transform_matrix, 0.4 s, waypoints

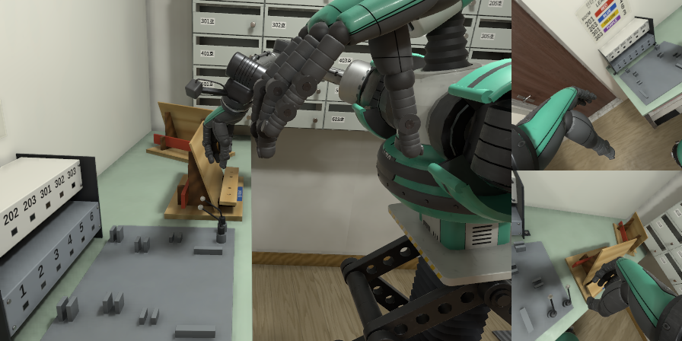R 467 -141 179, -5 0 -100, 56 -83 -3, 30, tips 15 24 124, 21 69 125, 4 69 125, -13 70 122, -28 72 109. L 315 344 354, -1 0 -100, -100 -1 1, 96, tips 15 12 123, 21 -106 124, 4 -106 125, -13 -107 122, -28 -104 102. Base. Camera 382 631 423, 0 -95 -32, -100 -2 5
right matrix: 0.830 0.556 -0.050 0.467 0.556 -0.831 0.000 -0.141 -0.042 -0.028 -0.999 0.179; gripper: 0.030; thumb: 0.015 0.024 0.124; index: 0.021 0.069 0.125; middle: 0.004 0.069 0.125; ring: -0.013 0.070 0.122; little: -0.028 0.072 0.109
left matrix: 0.009 -1.000 -0.006 0.315 -1.000 -0.009 -0.001 0.344 0.000 0.006 -1.000 0.354; gripper: 0.096; thumb: 0.015 0.012 0.123; index: 0.021 -0.106 0.124; middle: 0.004 -0.106 0.125; ring: -0.013 -0.107 0.122; little: -0.028 -0.104 0.102
base: 0.000 0.000 0.000

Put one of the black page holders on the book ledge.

right matrix: 0.850 0.524 -0.051 0.457 0.524 -0.851 0.004 -0.123 -0.041 -0.030 -0.999 0.078
left matrix: 0.009 -1.000 -0.006 0.315 -1.000 -0.009 -0.001 0.344 0.001 0.006 -1.000 0.355
